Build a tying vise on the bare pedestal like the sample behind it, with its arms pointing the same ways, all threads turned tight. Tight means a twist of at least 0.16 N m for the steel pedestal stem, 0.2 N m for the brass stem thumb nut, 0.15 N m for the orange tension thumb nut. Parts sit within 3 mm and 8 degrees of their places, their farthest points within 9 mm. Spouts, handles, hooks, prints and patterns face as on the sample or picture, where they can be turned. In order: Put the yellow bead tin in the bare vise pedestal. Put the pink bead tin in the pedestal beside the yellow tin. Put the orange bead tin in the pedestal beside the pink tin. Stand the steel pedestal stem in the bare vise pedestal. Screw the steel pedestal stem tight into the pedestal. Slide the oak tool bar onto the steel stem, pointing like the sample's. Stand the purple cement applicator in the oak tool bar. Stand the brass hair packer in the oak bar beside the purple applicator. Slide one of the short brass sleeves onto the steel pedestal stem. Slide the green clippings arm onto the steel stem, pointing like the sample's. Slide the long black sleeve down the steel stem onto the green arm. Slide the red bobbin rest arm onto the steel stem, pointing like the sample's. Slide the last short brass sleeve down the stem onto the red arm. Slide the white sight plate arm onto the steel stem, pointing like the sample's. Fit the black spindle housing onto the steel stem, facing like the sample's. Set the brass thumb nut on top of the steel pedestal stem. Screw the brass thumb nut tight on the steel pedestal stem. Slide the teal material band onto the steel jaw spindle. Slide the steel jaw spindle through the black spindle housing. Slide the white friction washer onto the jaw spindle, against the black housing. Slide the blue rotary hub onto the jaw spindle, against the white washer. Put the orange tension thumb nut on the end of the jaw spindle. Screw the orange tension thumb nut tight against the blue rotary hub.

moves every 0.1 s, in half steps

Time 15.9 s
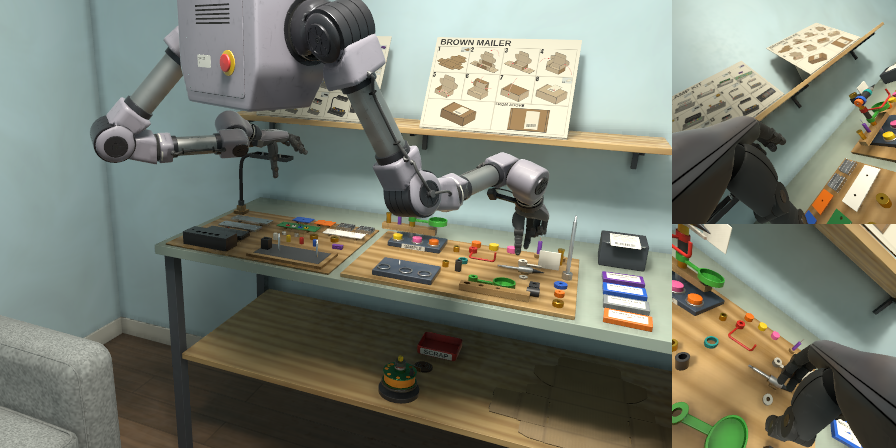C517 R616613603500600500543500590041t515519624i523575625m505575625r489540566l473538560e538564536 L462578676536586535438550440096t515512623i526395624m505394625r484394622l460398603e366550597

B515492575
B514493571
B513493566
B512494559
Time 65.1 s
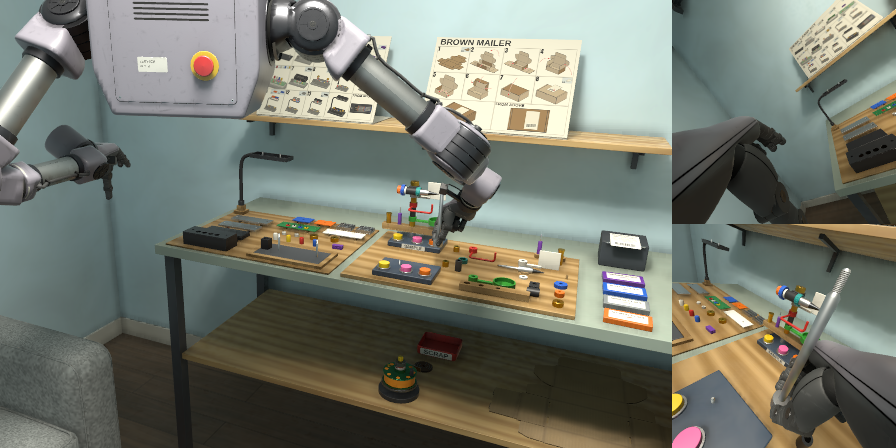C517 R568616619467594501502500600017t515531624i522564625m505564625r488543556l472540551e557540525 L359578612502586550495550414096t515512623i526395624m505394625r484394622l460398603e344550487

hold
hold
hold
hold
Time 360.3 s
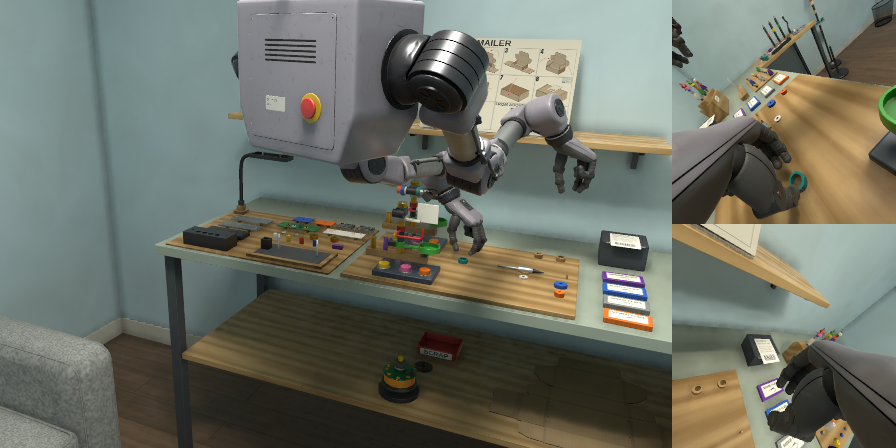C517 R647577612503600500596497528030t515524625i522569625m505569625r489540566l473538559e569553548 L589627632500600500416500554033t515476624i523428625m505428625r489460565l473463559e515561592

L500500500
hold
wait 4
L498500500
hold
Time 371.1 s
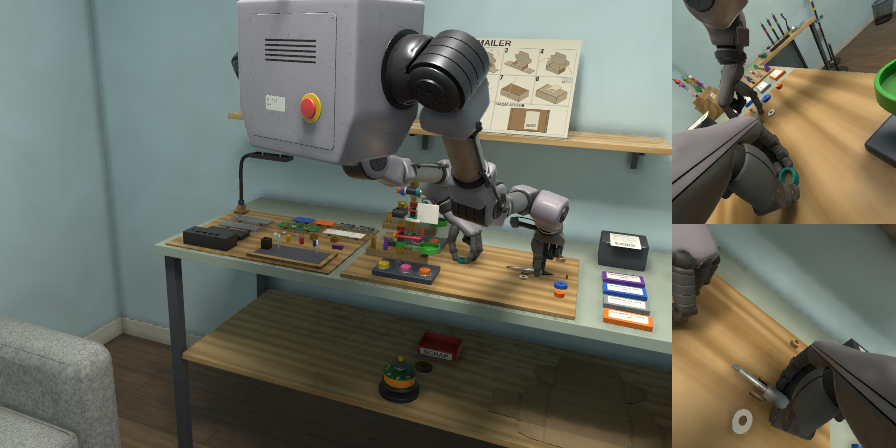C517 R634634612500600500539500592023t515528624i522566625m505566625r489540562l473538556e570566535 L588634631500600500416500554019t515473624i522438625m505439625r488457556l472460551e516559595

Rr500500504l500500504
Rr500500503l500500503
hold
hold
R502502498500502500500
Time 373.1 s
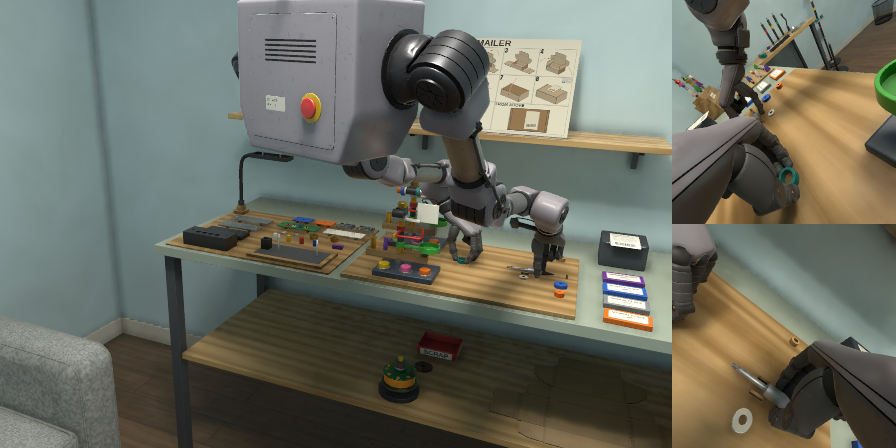C517 R635634612500600500540500592022t515528625i522565625m505565625r489540566l473537559e570566535 L589634631500600500416500554019t515473625i522438625m505439625r488457556l472460551e516559595

Rt500506500i500496500m500496500
Ri500496500m500495500
Rt500507499i500495500m500496500
Rt500508499i500501500m500495500
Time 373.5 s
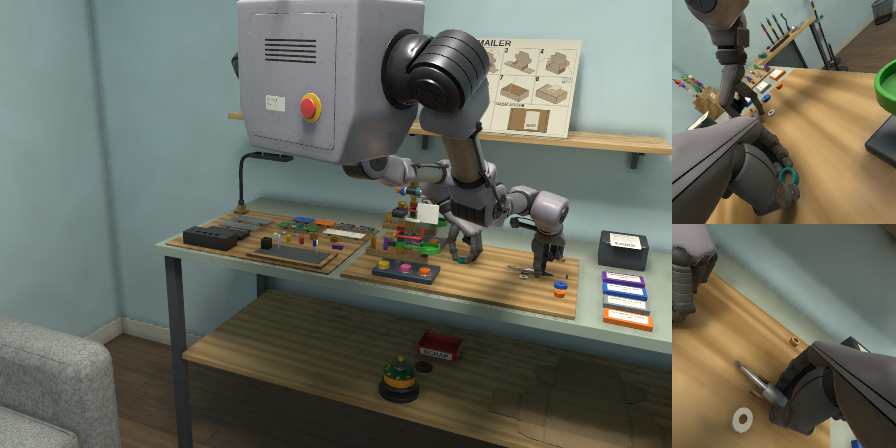C517 R634634611500600500540501591016t515530625i522562626m505559625r489540566l473537559e570566535 L589634631500600500416500554019t515473625i522438625m505439625r488457556l472460551e516559595

Rt500509499m500495500
Rt500504499m500498500
Rt501515495i499492498m500496497r500500499l500500499
Rt503527490i499486496m500491494r500500497l500500498
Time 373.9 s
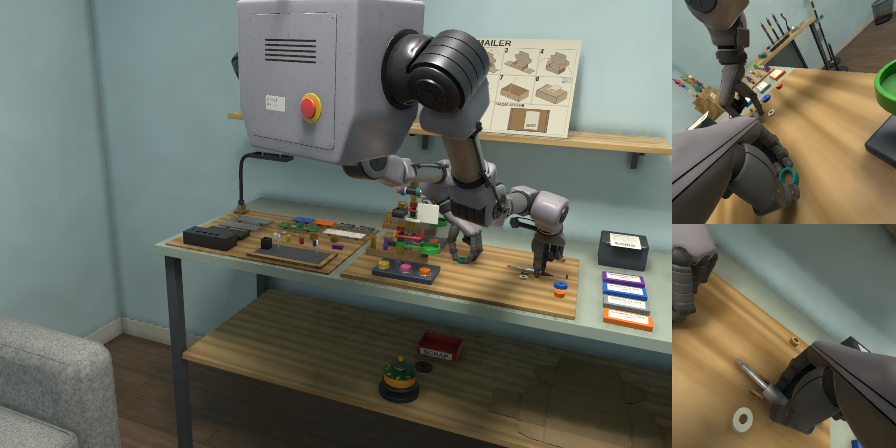C517 R634634611500600499540501591013t515531625i522561625m505558625r489540565l473537559e570566535 L589634631500600500416500554019t515473625i522438625m505439625r488457556l472460551e516559595

Rt504534485i499483494m500486492l500500497
Rr500500497
Rr500500497l500500498
Rl500500498
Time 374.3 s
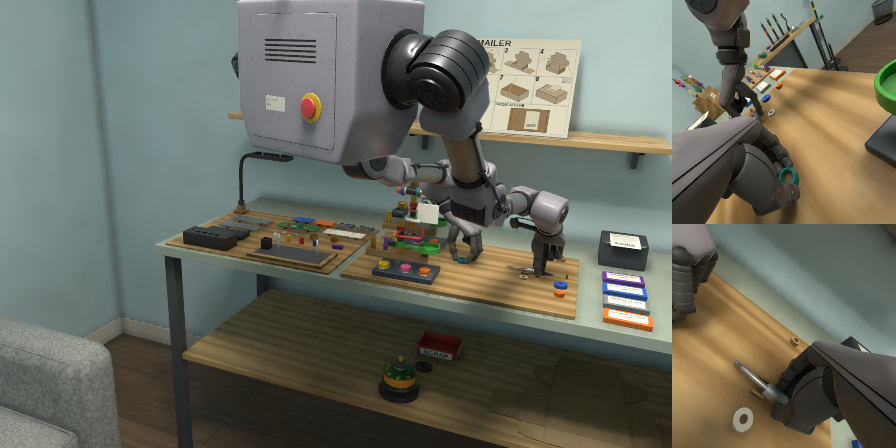C517 R634634611500600500540500591011t514533624i522561625m505558624r489540561l473537556e570566535 L588634631500600500416500554019t515473625i522438625m505439625r488457556l472460551e516559595

Rr500500497l500500498
hold
Rr500501497l500501498
R500492500 L500492500
R500476500 L500476500
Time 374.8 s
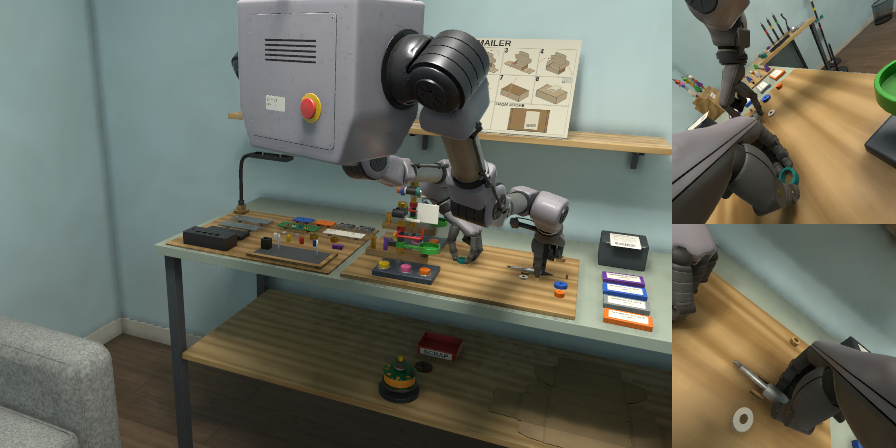C517 R634634611500600500540501591011t514533624i522561625m505558625r488541558l473538553e570566535 L588634631500600500416500554019t515473625i522438625m505439625r488457556l472460551e516559594

R495454503501496504500r500501499l500501498 L498454498503504492500
R485432508500488514500 L491434495507512479500
R470418512501480524500 L477420491509520465500
R455412518500474530500r500501499l500501499 L466408487511526455500
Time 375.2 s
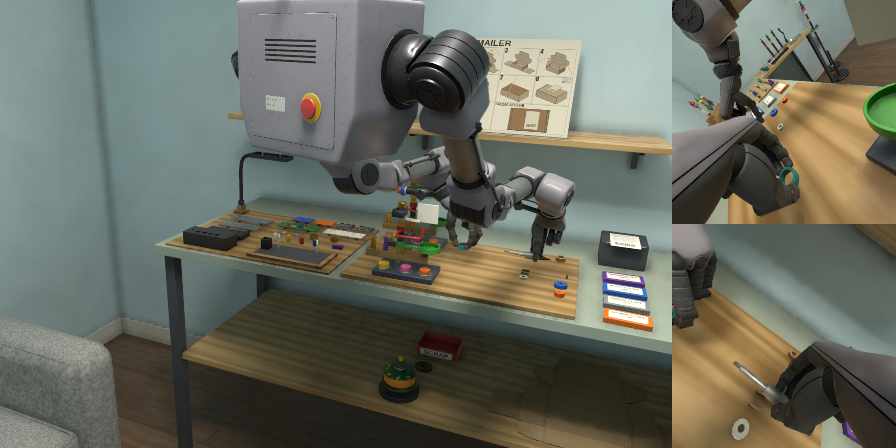C517 R631621613491600500533503594011t514533624i522561625m505558625r488542557l472539551e570566535 L587621630514599504421509561019t515473624i522438625m505439625r488457556l472460551e510568587

R442410522499470534500 L460400484513530449500
R438408523499468536500 L458396482514532447500
R436410523499470536500 L462396480514532445500
R436412525499470536500 L466396481512530445500
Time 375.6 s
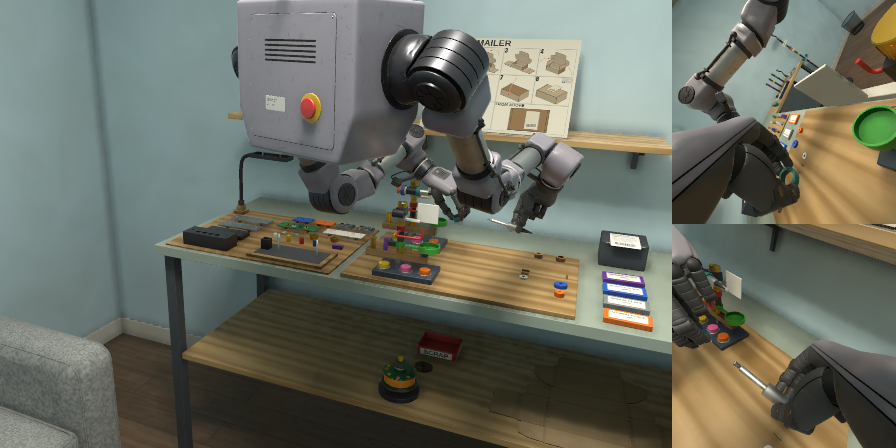C517 R617603617468595495511509599011t514533624i522561625m505558625r488543556l472540551e574560540 L580599627550587507442527577019t515473624i522438625m505439625r488457556l472460551e496578583

R442422524499472534500 L475398480512532445500
R457440518500474530500 L487402480514532445500
R474460510499482522500 L507426481514530447500
R487480504 L524462485511526455500
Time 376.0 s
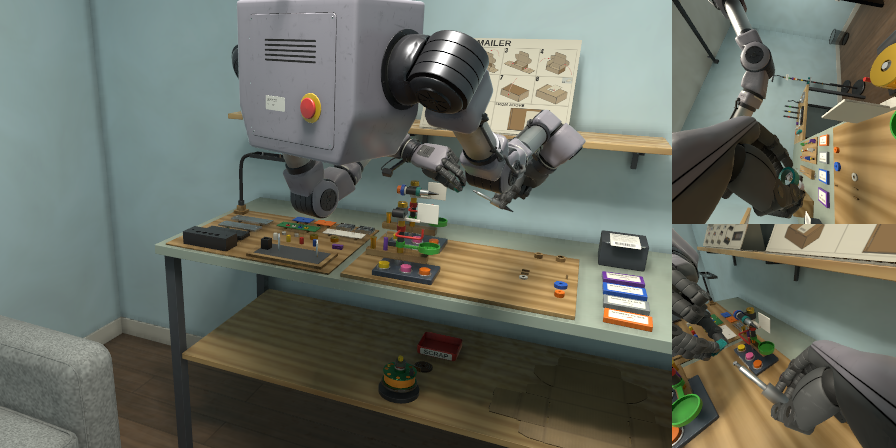C517 R607590620451586487491510599011t514533624i522561625m505558625r488543556l472540551e579551545 L578579622579561501473534590019t515473624i522438625m505439625r488457556l472460551e486580588

R496496501499498504500 L529492494504516470500
R500500500 L516500498502508486500
hold
hold
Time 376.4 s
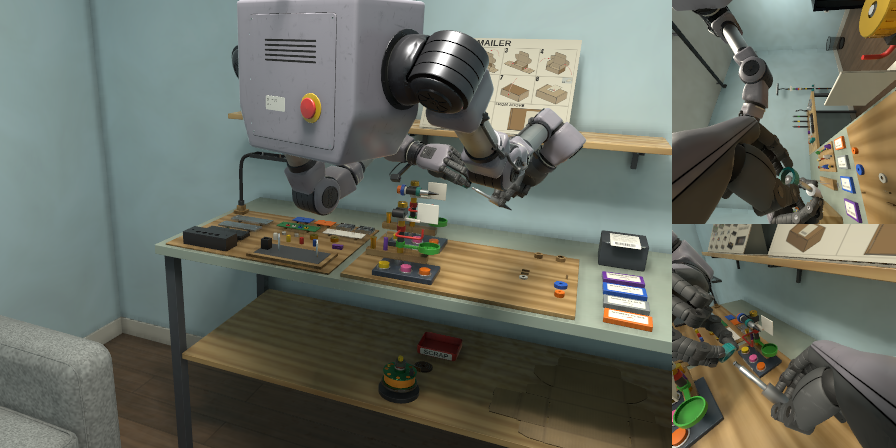C517 R607589620450586486490510599011t514533624i522561625m505558625r488543556l472540551e580550545 L583577621586550496485535593019t515473624i522438625m505439625r488457556l472460551e487579590

Rt505531487i499484494 L500500500
hold
hold
hold
L506508499497502493500t500483495i500506498m500511494
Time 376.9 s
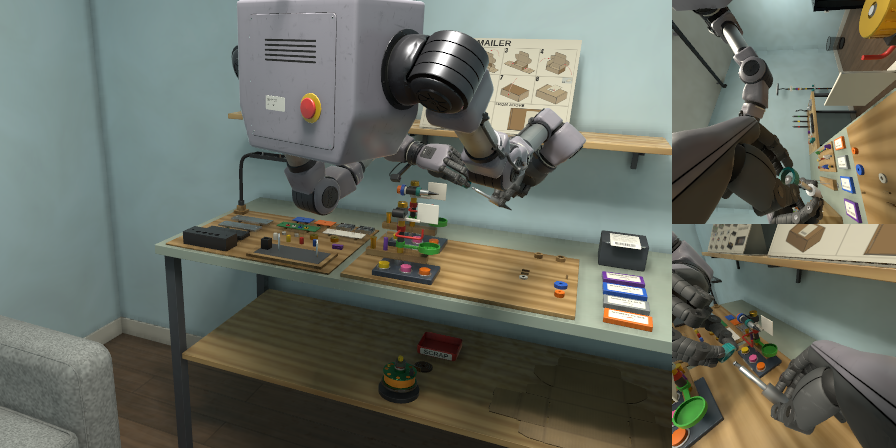C517 R607589620450585486490510599011t514533624i522561625m505558625r488543556l472540551e580550545 L583578621587550495485535592019t515473624i522438625m505439625r488457556l472460551e487579590

L514518498495502489500t501480494i500508497m500512494
L524522499
L533520499501500496500
L539518498i500507498
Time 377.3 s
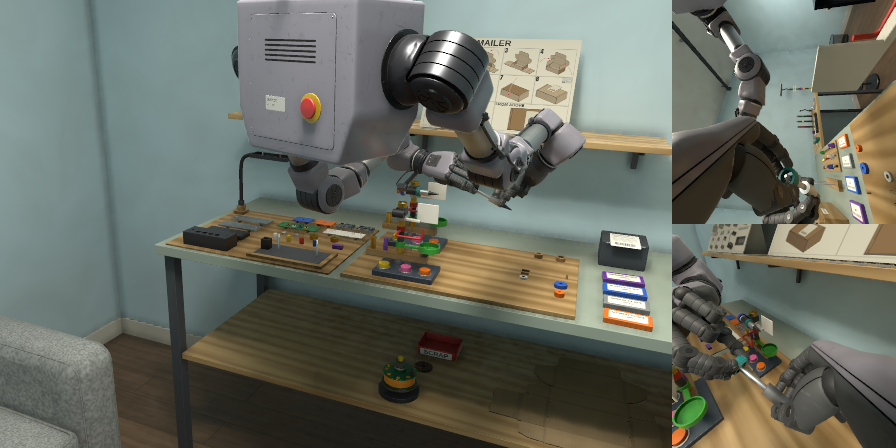C517 R607589620450586486490510599011t514533624i522561625m505558625r488543556l472540551e580550545 L588582621589545494488537592019t515473624i522439625m505440625r488457556l472460551e490578590

L539520498500500500500
L537520497
L533518499
L518510499
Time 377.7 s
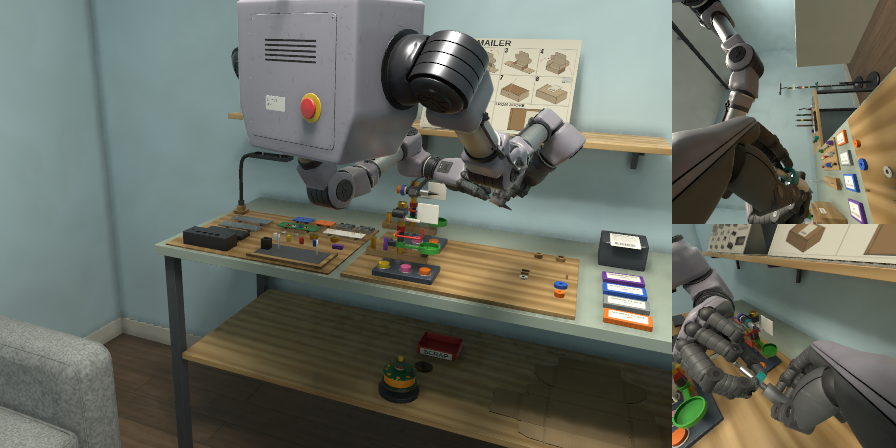C517 R607589620450586486490510599011t514533624i522561625m505558625r488543556l472540551e580550545 L596586620589545493488537592019t515473624i522439625m505440625r488457556l472460551e496576590

L506504501
hold
hold
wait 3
L504502501
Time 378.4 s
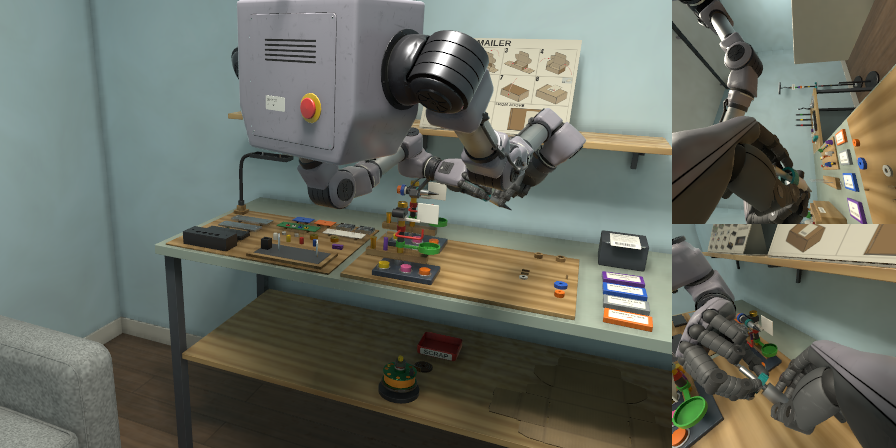C517 R607589620450585486490510599011t514533624i522561625m505558625r488543556l472540551e580550545 L596586620589545494487537592019t515473624i522439625m505440625r488457556l472460551e497575590

L506504503
L508502503
L506500501
L504500501
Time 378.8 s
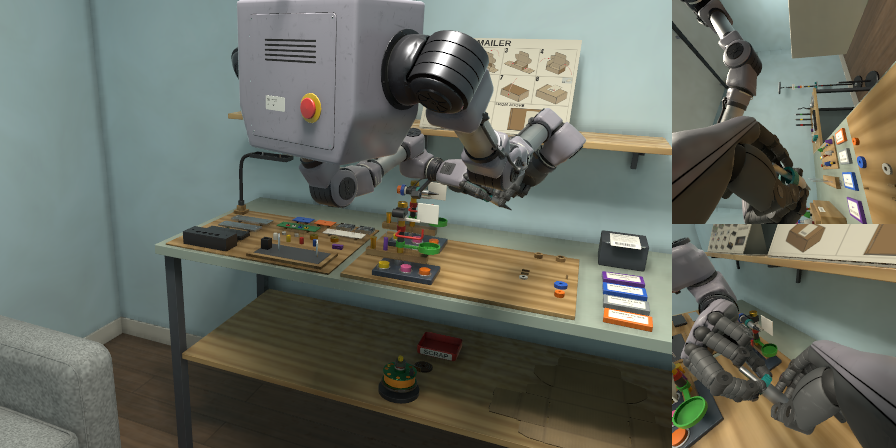C517 R607589620450586486490510599011t514533624i522561625m505558625r488543556l472540551e580550545 L597586621589546494488537592019t515473624i522439625m505440625r488457556l472460551e498575590

L502502500
L500504500
Rt506531487i499483494 L500504498
L502502498
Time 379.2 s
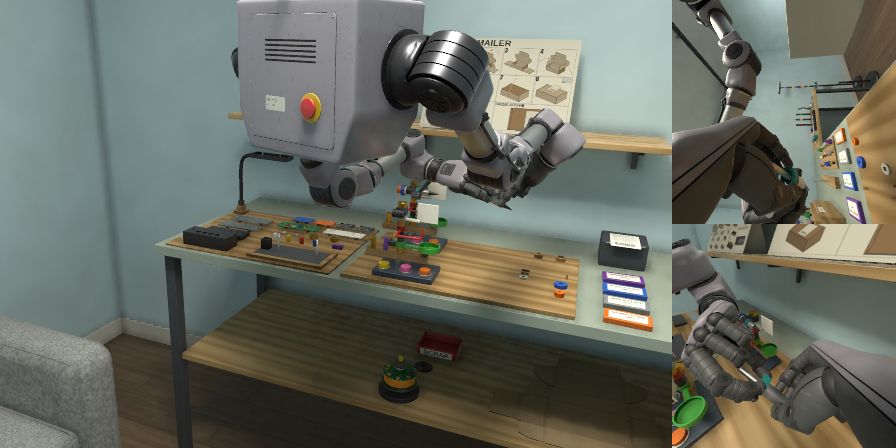C517 R607590620450586486490510599011t514533625i522560625m505558624r488543556l472540551e580550545 L597587621589545494487537592019t515473624i522439625m505440625r488457556l472460551e497575590

L504500499
hold
L504498501
L504500503
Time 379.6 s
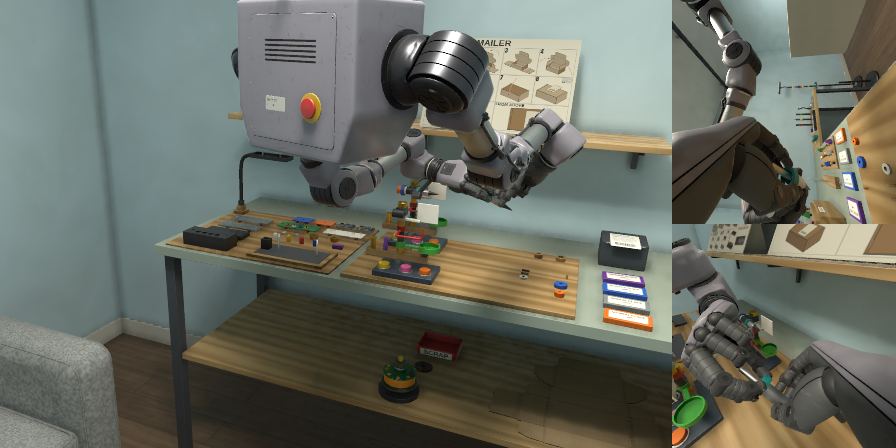C517 R607590620450586486490510599011t514533625i522560625m505558624r488543556l472540551e580550545 L597587621589546494487537592019t515473624i522439625m505440625r488457556l472460551e498575590

L504502503
L504504501
L504504499
L505502497
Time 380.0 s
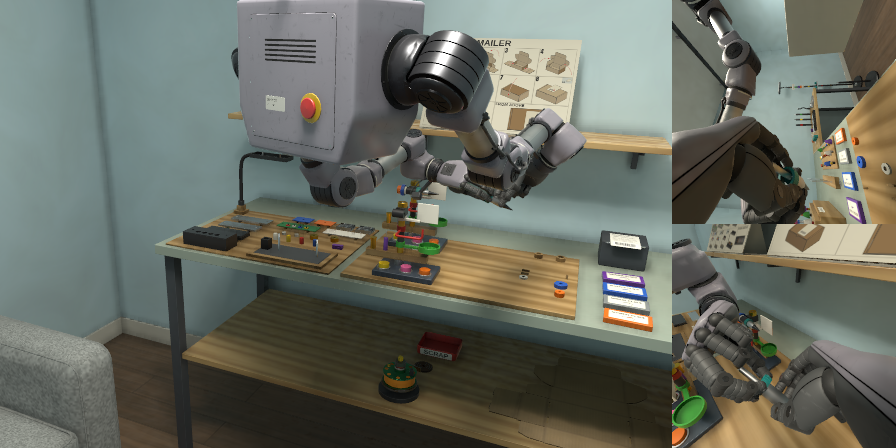C517 R607590620450586486491510599011t514533625i522560625m505558624r488543556l472540551e580550545 L597587621589545494488537592018t515473624i522439625m505440625r488457556l472460551e498574590

hold
L506502499
L506502501
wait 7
L500500500
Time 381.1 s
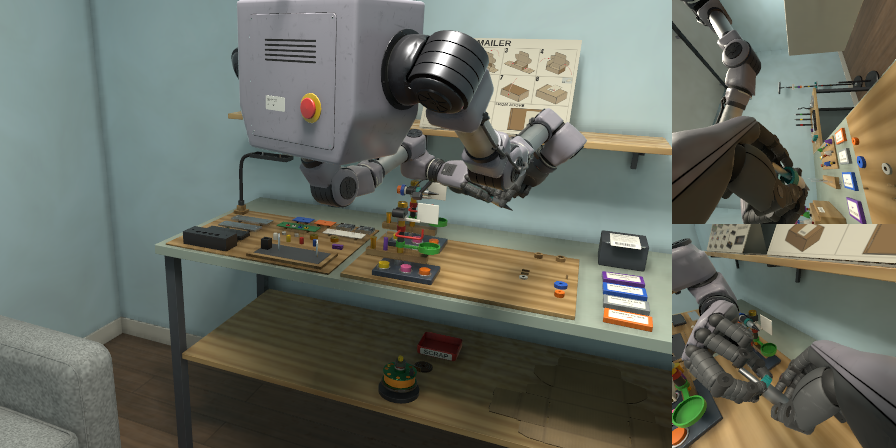C517 R607590620450586486491510599011t514533625i522560625m505558625r488543556l472540551e580550545 L598587621589545494488537592018t515473624i522439625m505440624r488457556l472460551e498574590

Rt508531487i499483493m500487494 L496498501
L492496501
L492496501
hold
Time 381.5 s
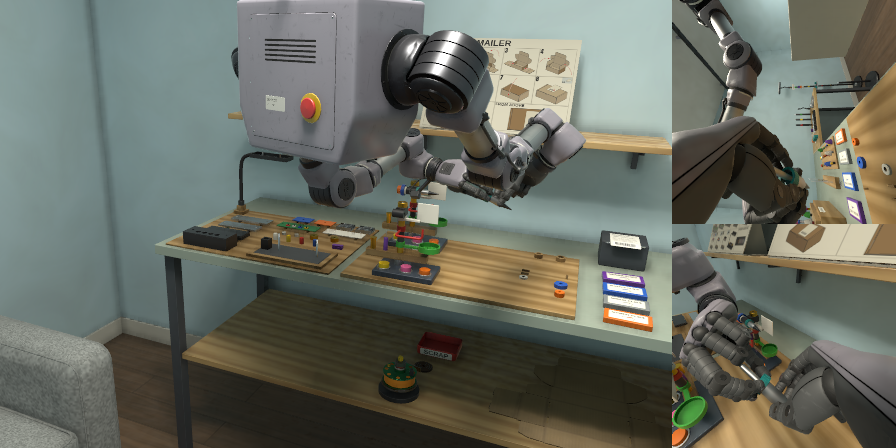C517 R607589620450585486490510599011t517533625i522561625m505557624r488543556l472540551e580550545 L596586621589545494487537592019t515473624i522439625m505440625r488457556l472460551e497575590

L498498500500502500500
Rt504531487
hold
hold
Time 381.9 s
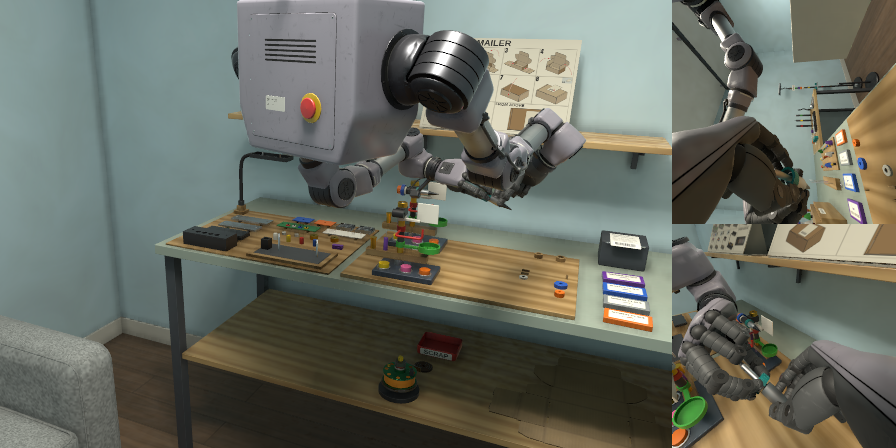C517 R607589620450585486490510599011t517533625i522561625m505557624r488543556l472540551e580550545 L596586621589545493488537592019t515473624i522439625m505440625r488457556l472460551e497575590

hold
hold
Rt503531487m500489495 L501504504496508497500
L501506508493516495500
L503502508
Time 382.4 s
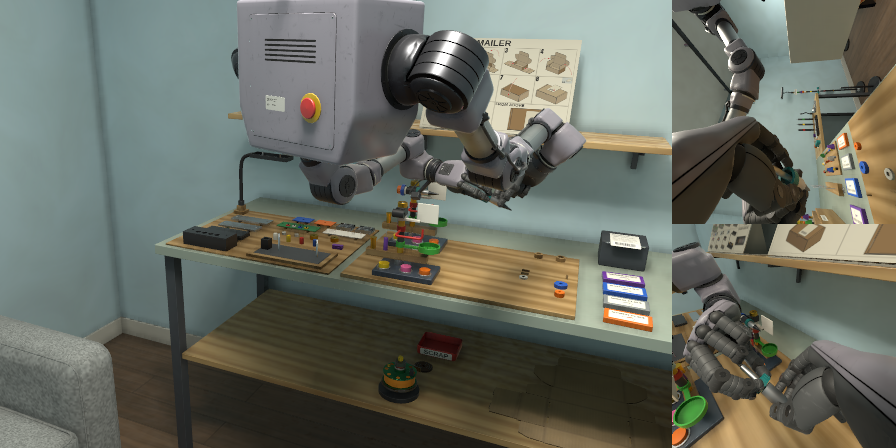C517 R607590620450585486490510599011t516533625i522561625m505557625r488543556l472540551e580550545 L596587621589544487494540592019t515473624i522439625m505440625r488457556l472460551e498573594

L506498503
L504502499498500500500
L502504502
L500504502
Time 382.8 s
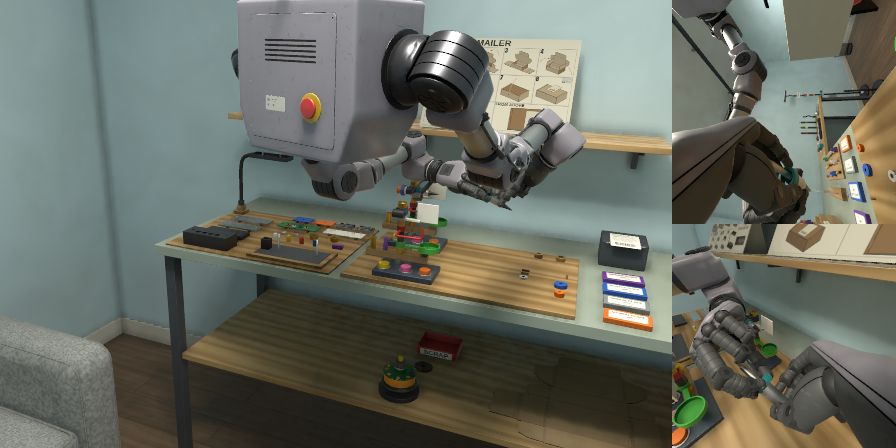C517 R607590620450586486490510599011t515533625i522561625m505557625r488543556l472540551e580550545 L597587622589543485496541591019t515473624i522439625m505440625r488457556l472460551e499572596

L500504498
L503502494
L505500497
L504498499
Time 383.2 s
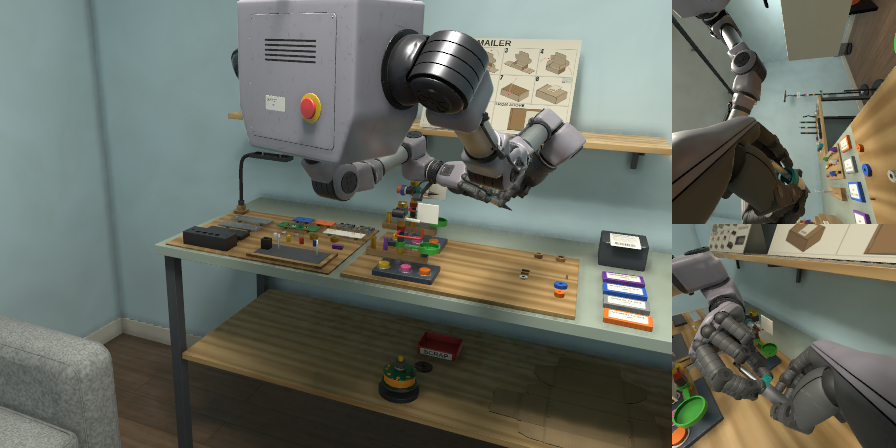C517 R607590620450586486490510599011t515533625i522560625m505557625r488543556l472540551e580550545 L597587621589543485496541591019t515473624i522439625m505440624r488457556l472460551e499572595

L506498501
L506500503
L504504503
L502506500
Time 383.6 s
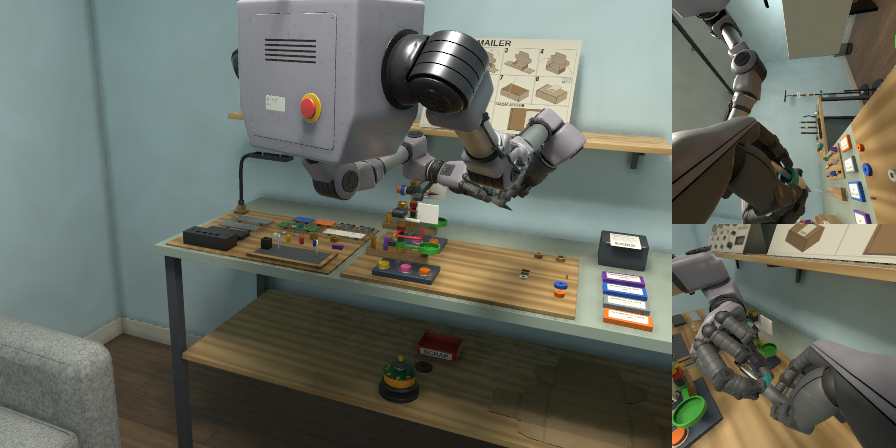C517 R607590620450586486491510599011t515533625i522560625m505557625r488543556l472540551e580550545 L597587621589543485496541591018t515472624i522439625m505440625r488457556l472460551e499571596

L502506498
L505502497
L507500497
Lt503480494
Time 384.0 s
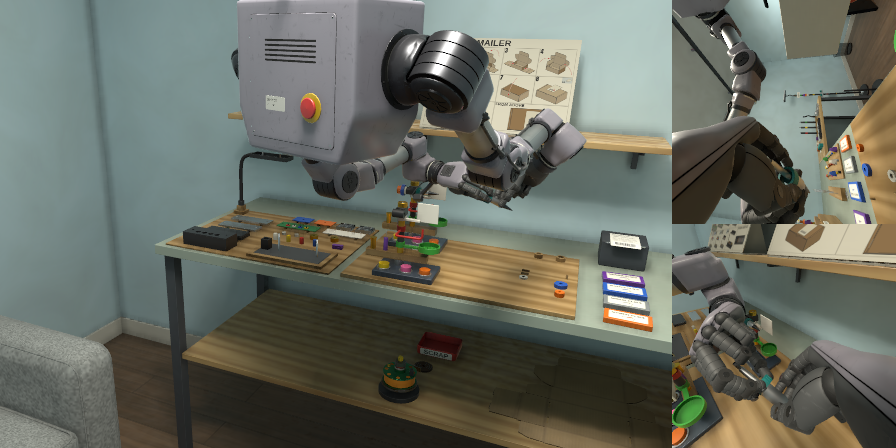C517 R607590620450586486491510599011t514533625i522560625m505557625r488543556l472540551e580550545 L597587621589543485496541591018t515472624i522439625m505440624r488457556l472460551e499571595

L506502501
L506502501
hold
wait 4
Ri499482492m500487493
